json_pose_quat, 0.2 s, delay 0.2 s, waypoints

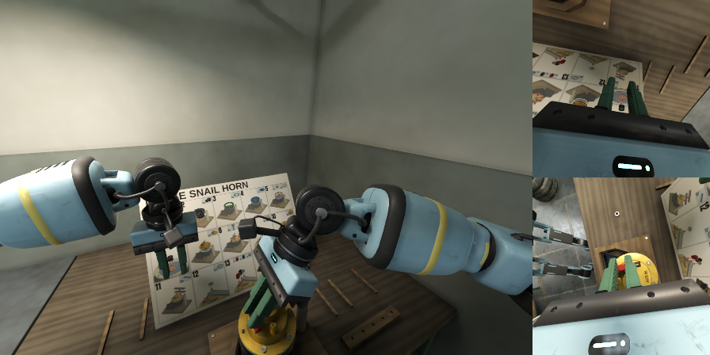R 439 21 145, -20 49 -85, 92 39 1, 14. L 537 198 139, -1 1 -100, -39 92 1, 23. Base. Camera 219 0 466, 94 0 -34, 0 -100 0
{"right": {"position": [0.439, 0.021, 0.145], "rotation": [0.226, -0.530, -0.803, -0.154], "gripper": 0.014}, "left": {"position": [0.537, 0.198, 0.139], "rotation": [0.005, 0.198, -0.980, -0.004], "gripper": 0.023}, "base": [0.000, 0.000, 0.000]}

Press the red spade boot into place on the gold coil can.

{"right": {"position": [0.439, 0.021, 0.137], "rotation": [0.227, -0.531, -0.801, -0.156], "gripper": 0.000}, "left": {"position": [0.536, 0.198, 0.139], "rotation": [0.002, 0.201, -0.980, -0.002]}}
